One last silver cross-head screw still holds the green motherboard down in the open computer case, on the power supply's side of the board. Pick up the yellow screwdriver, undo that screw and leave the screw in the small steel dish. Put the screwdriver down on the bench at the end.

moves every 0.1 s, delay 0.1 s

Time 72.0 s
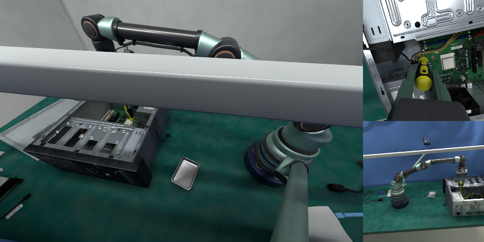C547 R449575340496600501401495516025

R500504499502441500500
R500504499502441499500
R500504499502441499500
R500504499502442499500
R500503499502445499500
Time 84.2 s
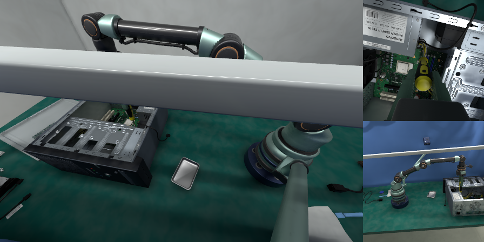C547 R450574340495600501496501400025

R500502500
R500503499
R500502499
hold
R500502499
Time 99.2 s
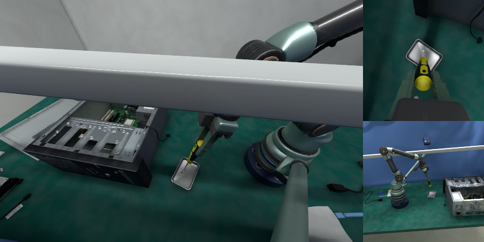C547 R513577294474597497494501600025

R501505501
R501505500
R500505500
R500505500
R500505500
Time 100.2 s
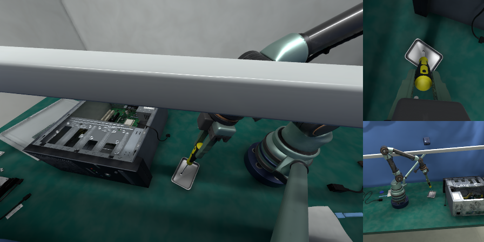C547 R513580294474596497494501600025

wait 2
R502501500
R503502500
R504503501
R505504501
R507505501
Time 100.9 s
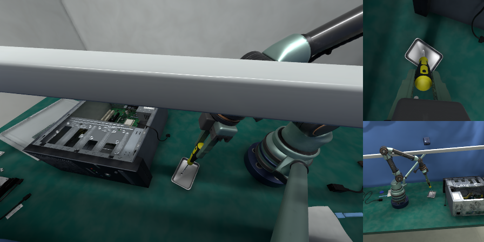C547 R514580294473596497494501600025

R507505501
R507505501
R507505501
R508505501
R507504501
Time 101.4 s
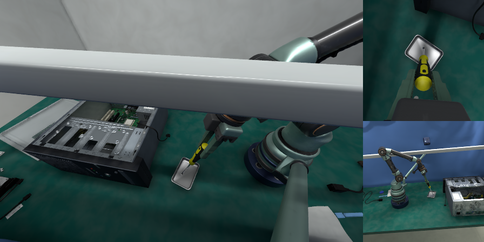C547 R517581294472596497494502600025

R507503501
R505500501
R505495501
R503487501
R501480501
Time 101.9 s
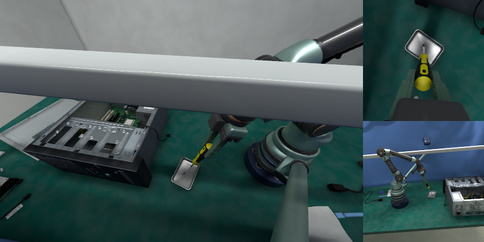C547 R520579295474597497494501600025

R500476500
R500483500
hold
hold
hold
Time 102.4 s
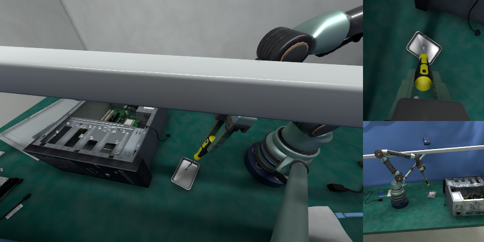C547 R520573295474597497494501600025

R506495506500503498500
R514489515500507495500
R520486528500513492500
R524486539500518490500
R526491546499522490500
R525497549499525491500
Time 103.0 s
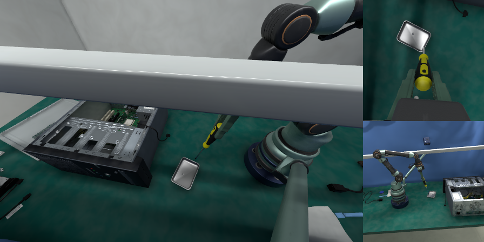C547 R529567307486599501515501599025

R525503551498526492500
R524509549498526494500
R521519542498523495500
R516527533498518496500
R509526521499511497500
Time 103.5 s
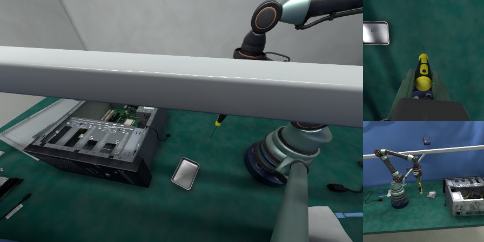C547 R541572330498600501556500583025

R504520510499505499500
R501511503500502500500
hold
hold
hold
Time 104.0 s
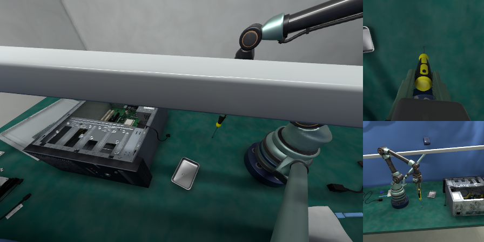C547 R542579334500600500562500578025

R500501500
R500503500
R501505500
R501506500
R500506500
R500500500
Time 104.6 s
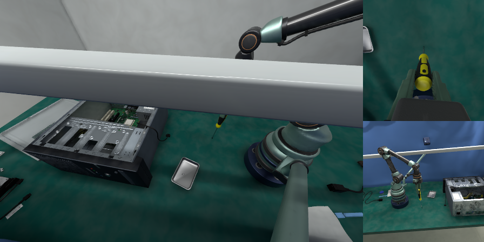C547 R543581334500600500562500578025

hold
R500500500
hold
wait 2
R498500502
R488500509
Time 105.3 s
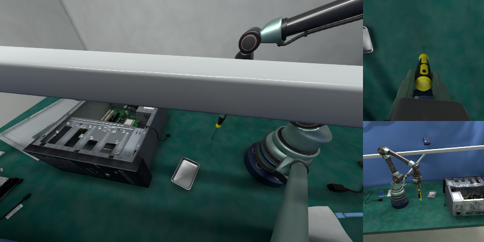C547 R542581335500600500562500578025

R477502518500501500500
R467505526
R461510531
R460519533
R461526532501500502500
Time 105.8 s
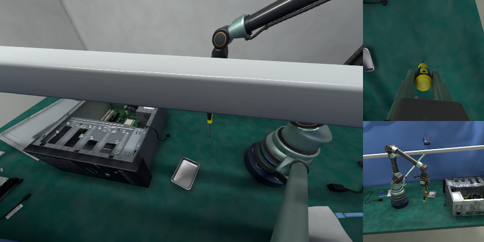C547 R525583348501600499563500578026

R464533529502500503500
R466539527503500505500
R471545524506500509500
R475547520509500512500
R477542519510500515500
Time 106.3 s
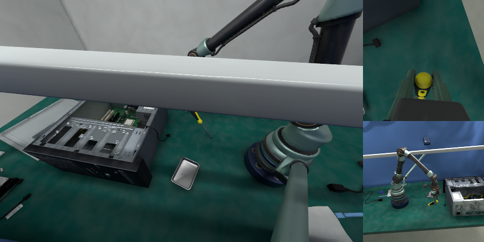C547 R506604363487599509563501578026

R481539516510500514500
R486536511508499511500
R490533508506499508500
R494526505
R497519503502500503500
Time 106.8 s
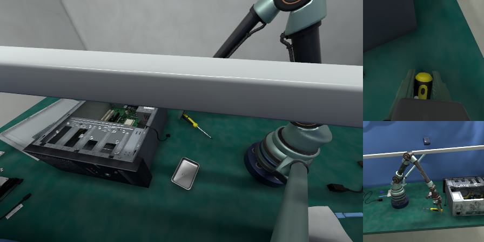C547 R501620368474595519562502578025

R498510501
hold
R500500500500500500500
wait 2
R500500500
R500503500
R500505500
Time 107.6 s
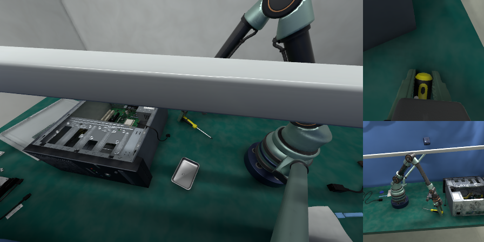C547 R500623368473594519562502578025

R501506500
R500506500
R500505500501500501513
R500500500500500500500
R500500500500500500500
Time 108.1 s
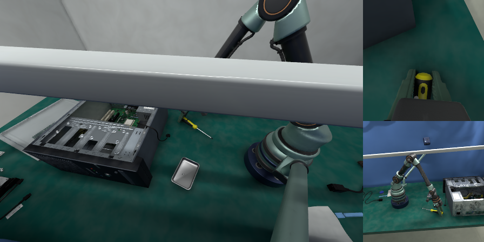C547 R500625368473594519562502578038

hold
hold
hold
hold
R501493498500500500506
R503485496500500500512
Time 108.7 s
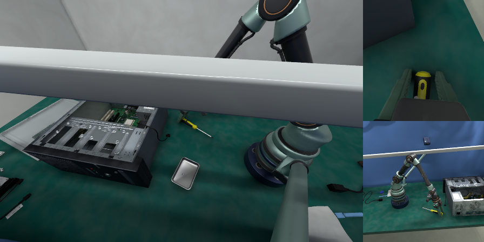C547 R500625368473594520562502578038

R506473495501500501500
R509463493501500502500
R511454492502500503500
R510450493502500503500
R508452494503500503500
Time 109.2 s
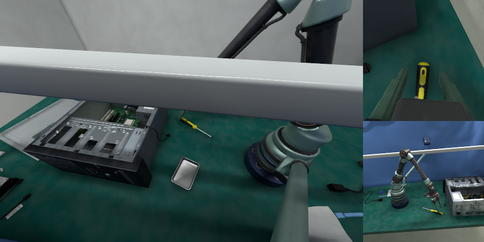C547 R505606365470593522562502578050

R506458495503500503500
R504475497502500502500
hold
R500500500
hold
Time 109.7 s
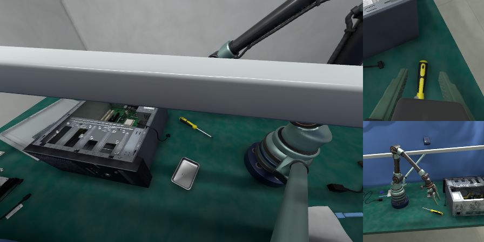C547 R507592363466591525562502578050

hold
R500500500500500500500
hold
hold
hold
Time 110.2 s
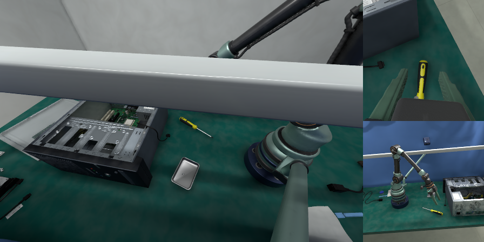C547 R507592363466591524562502578050

hold
hold
hold
hold
hold
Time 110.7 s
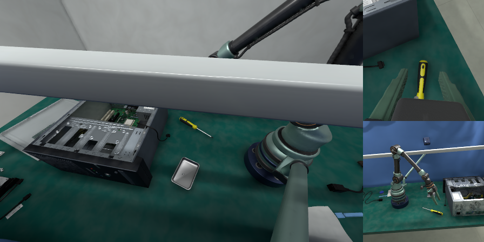C547 R507592363466591524562502578050

done
